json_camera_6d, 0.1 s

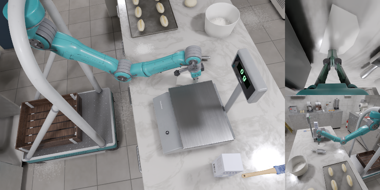R 298 -87 1163, 27 42 87, -19 -86 48, 0. Camera 1930, -10 -47 -88
{"arm": {"position": [0.298, -0.087, 1.163], "rotation": [-0.946, 0.289, 0.150, -0.187, -0.859, 0.476], "gripper": 0.000}}

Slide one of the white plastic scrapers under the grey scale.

{"arm": {"position": [0.288, -0.082, 1.169], "rotation": [-0.955, 0.273, 0.118, -0.187, -0.860, 0.476], "gripper": 0.000}}
